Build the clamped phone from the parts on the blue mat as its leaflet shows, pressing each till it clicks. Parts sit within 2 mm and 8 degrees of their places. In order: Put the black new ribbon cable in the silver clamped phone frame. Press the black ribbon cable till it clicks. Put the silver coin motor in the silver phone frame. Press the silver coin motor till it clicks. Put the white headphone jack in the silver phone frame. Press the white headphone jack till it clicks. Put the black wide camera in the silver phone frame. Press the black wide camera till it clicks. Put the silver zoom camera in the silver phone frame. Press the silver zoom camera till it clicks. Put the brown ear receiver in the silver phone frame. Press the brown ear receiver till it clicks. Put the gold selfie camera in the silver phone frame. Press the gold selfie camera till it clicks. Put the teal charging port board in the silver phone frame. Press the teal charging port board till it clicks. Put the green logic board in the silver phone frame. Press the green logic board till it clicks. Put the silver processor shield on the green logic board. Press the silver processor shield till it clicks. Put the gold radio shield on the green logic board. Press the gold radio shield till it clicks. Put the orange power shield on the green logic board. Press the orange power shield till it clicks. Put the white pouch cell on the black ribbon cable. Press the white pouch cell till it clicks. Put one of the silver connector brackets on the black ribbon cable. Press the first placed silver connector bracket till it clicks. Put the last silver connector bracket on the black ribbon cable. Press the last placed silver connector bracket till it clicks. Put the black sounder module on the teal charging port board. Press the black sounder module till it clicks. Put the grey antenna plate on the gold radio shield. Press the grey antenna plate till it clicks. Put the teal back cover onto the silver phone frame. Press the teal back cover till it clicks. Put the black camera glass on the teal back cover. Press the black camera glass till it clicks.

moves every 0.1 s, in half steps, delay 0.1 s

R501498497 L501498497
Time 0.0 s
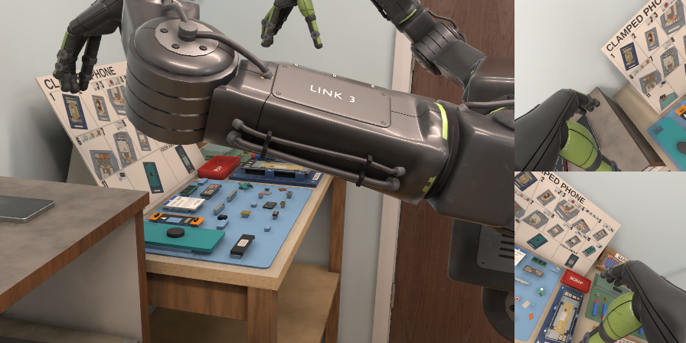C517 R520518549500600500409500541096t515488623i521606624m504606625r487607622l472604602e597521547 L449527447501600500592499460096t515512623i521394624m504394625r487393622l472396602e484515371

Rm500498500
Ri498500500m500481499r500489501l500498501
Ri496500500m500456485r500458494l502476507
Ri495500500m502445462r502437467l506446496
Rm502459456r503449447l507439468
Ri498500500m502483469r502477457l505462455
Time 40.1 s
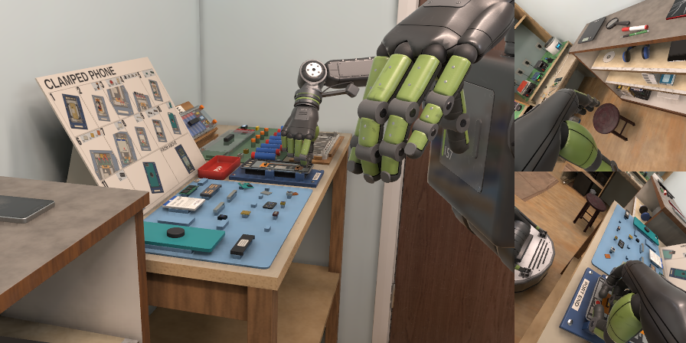C517 R530589559500600500469500405003t518534607i519559608m506544573r490540563l479539558e608535585 L533527358500600501581500558096t515512623i521394624m504394625r487393622l472396602e592518320

Rm500500501r500500502
Rl500501501
Rt500505500i500495500r500501502
hold
Ri500495500
Ri501495500
Rt500501500
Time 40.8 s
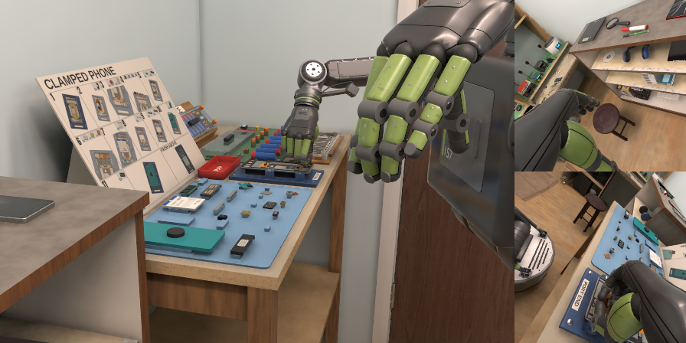C517 R530589559500600500469500405000t518538607i519555608m506543574r490540566l479539559e608535585 L533527358500600501581500558096t515512623i521394624m504394625r487393622l472396602e592518320

Rt500503500
Rt500504500
Rt500501499i500498499r500500499
Rt500502498i500496498m500500498r500500498l500500499
Rm500500497r500500497l500500497
R498502501m500500497r500500497
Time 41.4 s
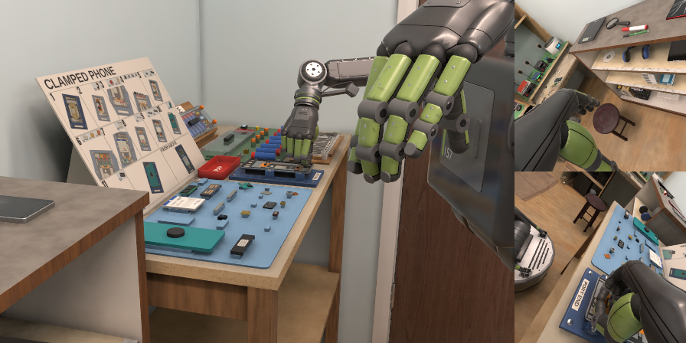C517 R530589559500600500469500405000t518540607i519551608m506543573r491540565l479539559e608535585 L533527358500600501581500558096t515512623i521394624m504394625r487393622l472396602e592518320

R498506501m500500497r500500497l500500498
R499506498m500500497l500501498
Rt501504498i501497498r499501498
Rt501507497i501494497m500500498
Rt501508496i501493496m500500497r500501497l500501498
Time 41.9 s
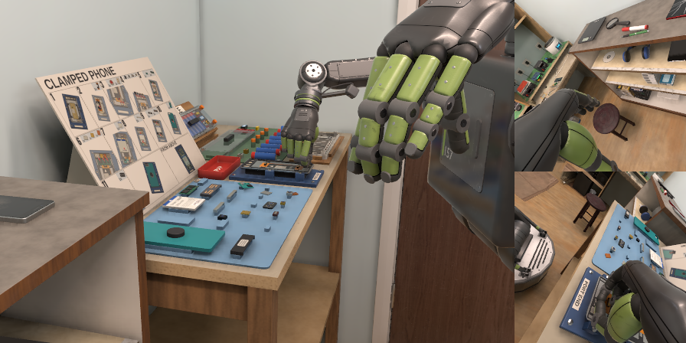C517 R530590559500600500469500405000t518540606i520550607m507544569r490541561l478540555e608535585 L533527358500600501581500558096t515512623i521394624m504394625r487393622l472396602e592518320

Rm500500497
R500504500m500500497r500501497l501501498
R500508500t501508496m500501497r500501497l500501498
R500512500i497496497
R500516500l500500498
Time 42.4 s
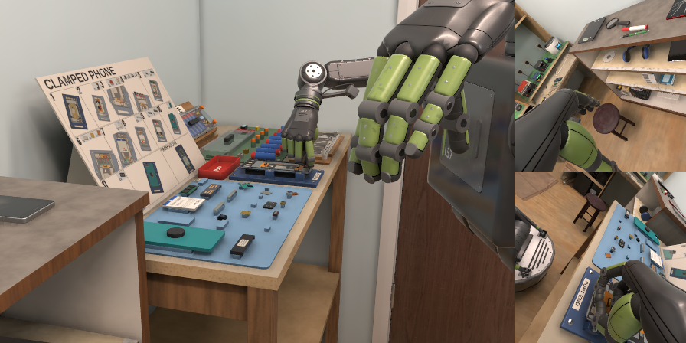C517 R530590559500600500469500405000t517540605i523549606m507544564r490542557l478542552e608535585 L533527358500600501581500558096t515512623i521394624m504394625r487393622l472396602e592518320

R498518501i499495497
Rr499501499
R496512502
R498504501
R500496500
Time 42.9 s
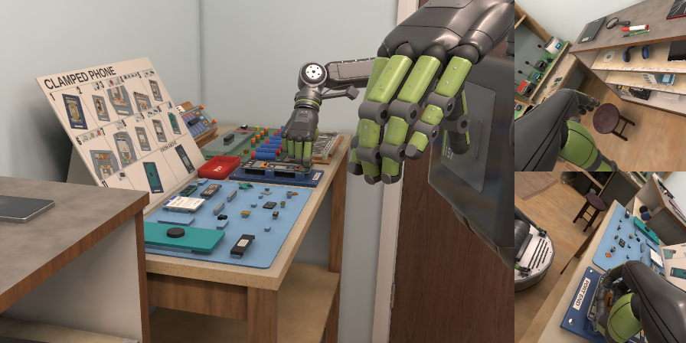C517 R530590559500600500469500405000t517541605i521550606m507545563r490543556l478542551e607535585 L533527358500600501581500558096t515512623i521394624m504394625r487393622l472396602e591518320

R500486500
R499484498
R499490498m500500499
hold
hold
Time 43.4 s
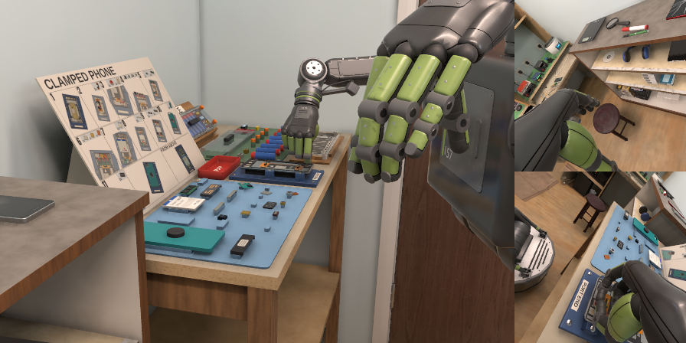C517 R531588559500600500469500405000t517541606i521550607m507545563r489543556l478542551e608535585 L533527358500600501581500558096t515512623i521394624m504394625r487393622l472396602e592518320

R491486499
R484474498
R479468496t501505498i499495498m500501499r500501499
R481468495t501500500i499499500m500501500r500500499
R488478497t501500499m500500502r500499502l501499501
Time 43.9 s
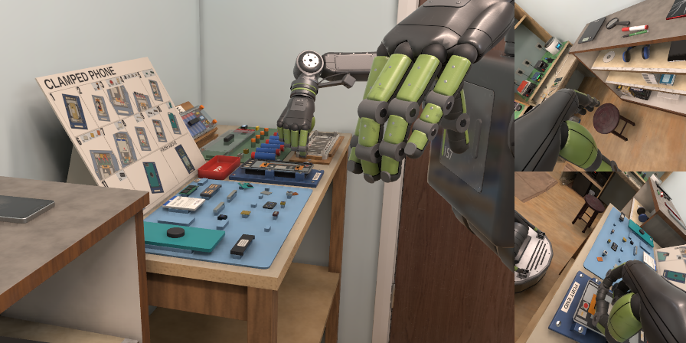C517 R527583558500600500469500405000t516541606i520550607m507545562r490544555l478542551e605535585 L533527358500600501581500558096t515512623i521394624m504394625r487393622l472396602e592518320

Ri500499499m500499504r500498503l501499503
Ri500499499m500499504r500499504
Rm500499503l500499502
hold
Rt501498504i499504505m500500501
Rt500483515i496522517m500500503r500499501l501500501
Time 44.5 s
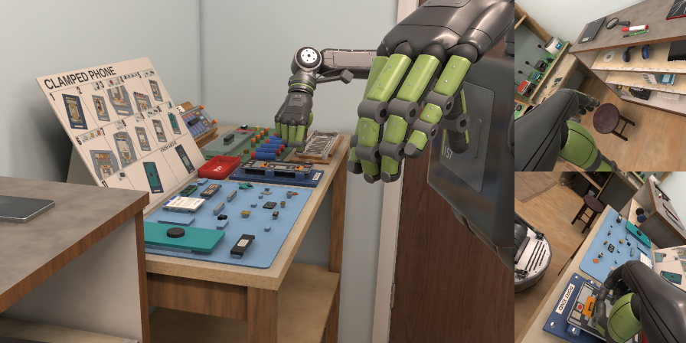C517 R527581558500600500469500405000t517539606i520551608m507544567r490542559l478540554e604535585 L533527358500600501581500558096t515512623i521394624m504394625r487393622l472396602e592518320

Rt497465519i495543518m500500505r500499503l501500502
Rt497455512i497545509m500500506r500498504
Rt500465503l500500502
Rt500482498i500514497r500499503
Rt500493498i500506498l500500502
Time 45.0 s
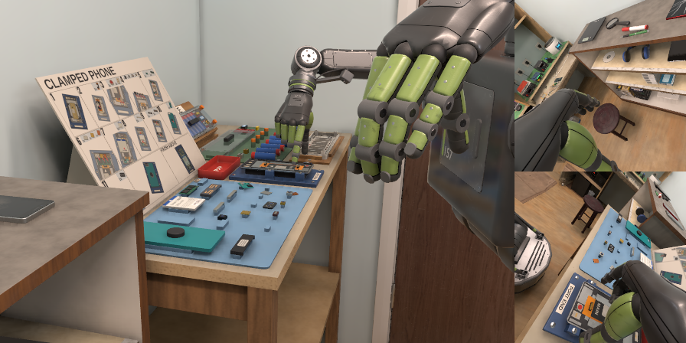C517 R527581558500600500469500405063t515494625i515600625m507544573r490540563l479540556e604535585 L533527358500600501581500558096t515512623i521394624m504394625r487393622l472396602e592518320

hold
R496496500t500509501i500495501r500501501l501499503
R484486498t500517501i500488501
R466478493i500489500
R436480488502500504500t500512500i500493499
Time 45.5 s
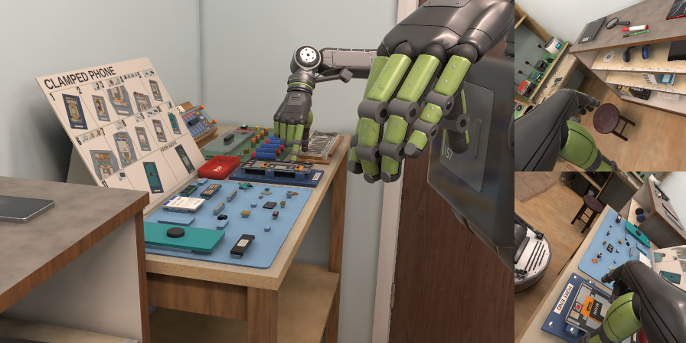C517 R525580558500600500468500405059t515497624i515597626m507544574r490540566l479539559e603535586 L533527358500600501581500558096t515512623i521394624m504394625r487393622l472396602e592518320

R409488485502502506500t500514500i500492499
R387496479503504507500t500515500i500488500
R375500477504504509500t500513500i500488500
R371500477504502509500t500510500i500488500
R371500477504504509500t500508500i500488500e389498475 Le502500499
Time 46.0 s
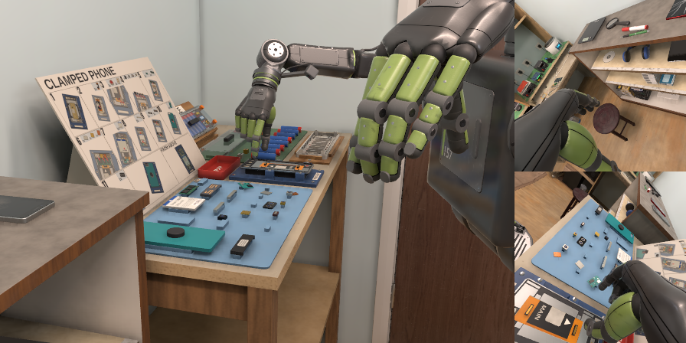C517 R500577554495600502467500406028t515519624i515580625m507544574r490540566l479539560e580536586 L533527358500600500581500558096t515512623i521394624m504394625r487393622l472396602e592518320

R380500479504504509500t500508500i500488500e400494469
R394504482504502509500t501511497i502487497m500500499r500500499l500500499e412498466
R420522486503502507500t500502500i500496500m500500501r500500501l500500499e435506471
R446534490t501513496i502486496m500500499r500500499
R472536497t502527489i504473488m500500497r500500497l500500498
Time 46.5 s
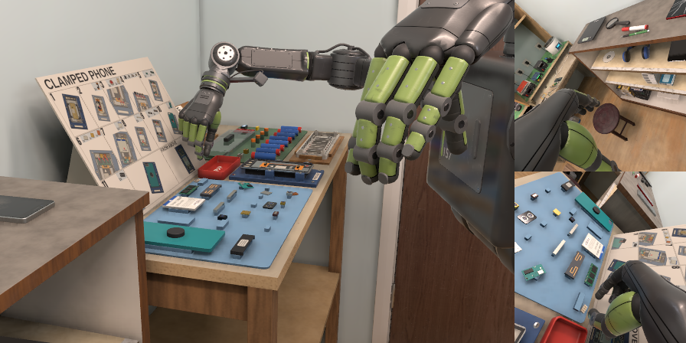C517 R470580548489599504464500407007t516532623i516562624m507544573r490540566l479539559e554536577 L532527358500600501581500558096t515512623i521394624m504394625r487393622l472396602e592518320

R491530499t500503499i500496499m499500500r500500499l500501500
R503516501t499488504i498513504r500500501l500500501
Rt499487504i497514504m500500502
Rm500500501
hold
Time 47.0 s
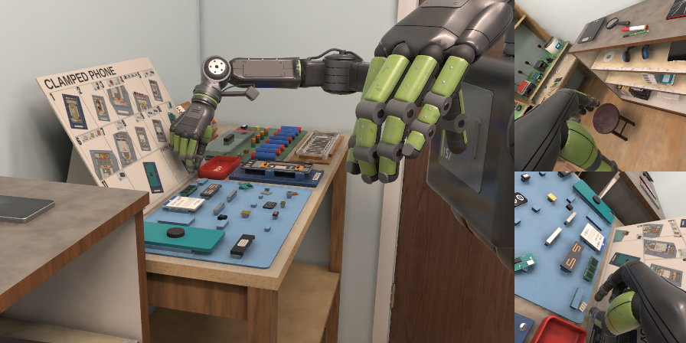C517 R467586548488599505464500407007t515531624i516562625m506544574r490540565l478539559e551538576 L532527358500600501581500558096t515512623i521394624m504394625r487393622l472396602e592518320

Rt500499500
hold
hold
R503498501
hold
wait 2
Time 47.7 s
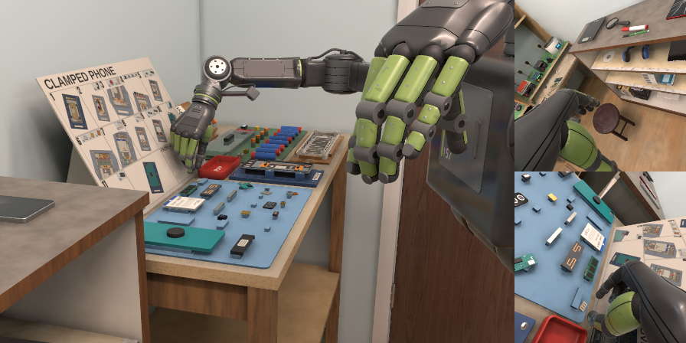C517 R467586548488599505464500407011t515528624i515565625m506544574r490540566l478539559e552538576 L532527358500600501581500558096t515512623i521394624m504394625r487393622l472396602e592518320

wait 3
R504508498499502498500
R508520499498506496500
R508524499498506496500
R504520500
R502514499499502498500
